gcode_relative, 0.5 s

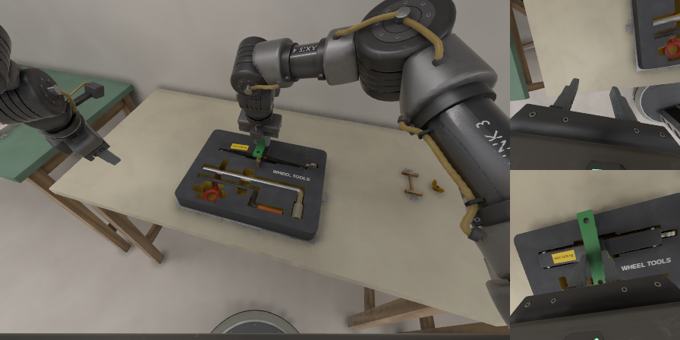R 631 -21 128, 29 -8 -95, -28 -96 0, 25. L 497 361 220, 37 6 -93, -61 -74 -29, 58. Base. Head 0 50. Camera 127 0 596, 64 0 -77, 0 -100 0

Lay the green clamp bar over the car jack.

T1 G91 G1 X-0.2 Y-0.2 Z-2.8 A0.0 B0.0 C0.0 S0.5
